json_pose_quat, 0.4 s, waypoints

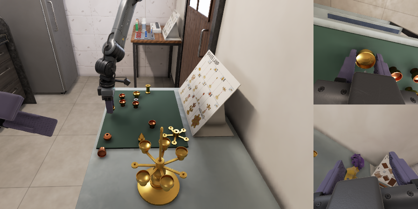R 398 -169 430, 89 42 -17, 38 -48 79, 94. L 66 297 56, 0 0 -100, -59 81 0, 39. Base. Camera 651 -263 597, -42 72 -55, 85 52 3
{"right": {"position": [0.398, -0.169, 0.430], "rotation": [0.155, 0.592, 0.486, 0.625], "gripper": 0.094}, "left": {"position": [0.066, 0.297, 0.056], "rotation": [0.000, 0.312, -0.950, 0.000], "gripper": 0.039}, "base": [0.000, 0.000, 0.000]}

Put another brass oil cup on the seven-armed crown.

{"right": {"position": [0.398, -0.170, 0.430], "rotation": [0.155, 0.591, 0.485, 0.626]}, "left": {"position": [0.167, 0.208, 0.102], "rotation": [-0.002, 0.367, -0.930, 0.001], "gripper": 0.030}}
